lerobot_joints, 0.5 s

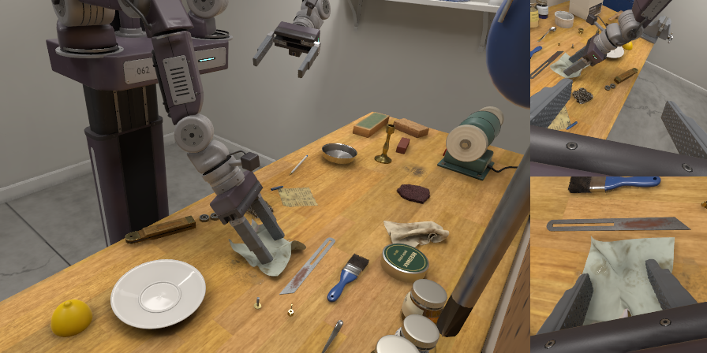R joints 5 74 85 132 21 25, 615 -168 918, 58 21 -79, 35 -94 0, 66. L joints 32 35 124 64 72 26, 382 124 1180, 21 -87 -44, -96 -27 8, 110. Torso joints 835. Camera 949 -640 1395, -53 69 -49, 77 63 6
{"right_j1.pos": 5.2, "right_j2.pos": 74.3, "right_j3.pos": 85.0, "right_j4.pos": 132.2, "right_j5.pos": 21.0, "right_j6.pos": 25.0, "right_grip.pos": 60, "left_j1.pos": 31.8, "left_j2.pos": 34.9, "left_j3.pos": 124.1, "left_j4.pos": 63.9, "left_j5.pos": 72.1, "left_j6.pos": 26.3, "left_grip.pos": 100, "t1.pos": 835.2}

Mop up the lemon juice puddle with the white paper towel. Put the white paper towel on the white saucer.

{"right_j1.pos": 4.5, "right_j2.pos": 74.4, "right_j3.pos": 85.2, "right_j4.pos": 134.0, "right_j5.pos": 21.1, "right_j6.pos": 23.8, "right_grip.pos": 51, "left_j1.pos": 31.8, "left_j2.pos": 34.9, "left_j3.pos": 124.0, "left_j4.pos": 63.9, "left_j5.pos": 72.2, "left_j6.pos": 26.3, "left_grip.pos": 100, "t1.pos": 835.0}
